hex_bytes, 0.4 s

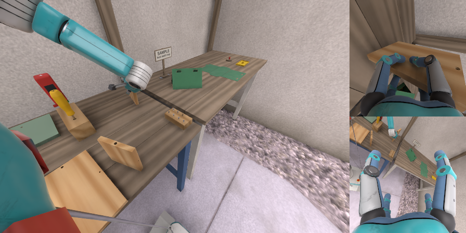R 452 -192 -8, -54 46 71, 82 6 58, 126, tips 0 -73 123, 72 0 123, 0 72 123, -72 0 123. L -212 271 526, -45 53 72, -80 -60 -7, 17, tips 0 14 121, 16 0 122, 0 -16 122, -16 0 123. Base. Head 35 42. Camera 1243, 0 67 74, 100 0 0

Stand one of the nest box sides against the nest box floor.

80080080080080080000080080080080080080080080080080080080074A8B674F800800800FCA800800800800800800800800800800800800800800800800800
